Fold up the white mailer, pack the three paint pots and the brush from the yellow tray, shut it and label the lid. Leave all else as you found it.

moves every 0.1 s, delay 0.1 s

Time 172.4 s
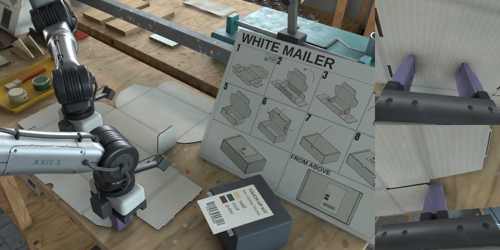C538 R470649366500600500575500434000e411558329 L442648418500600500575500434072e412600494

R497497501503500504500
R497496501506500507500
R497494501508500510500
R496490502510500513500
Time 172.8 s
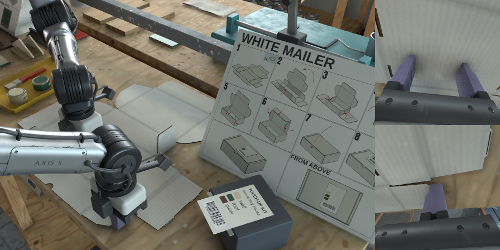C538 R469647366495600504575506434000e412557329 L442648418500600500575500434072e412600494

R495488503512500514500
R493486505512500514500
R490485507509500511500
R487485509505500506500
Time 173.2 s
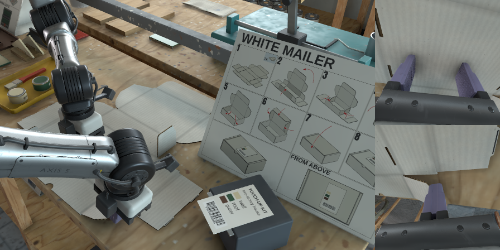C538 R468643367477595520572530437000e414557330 L442648418500600500575500434072e412600494

R483487513503500503500e495492492
R481489516501500501500
R480494517499500499500
R478501518498500497500
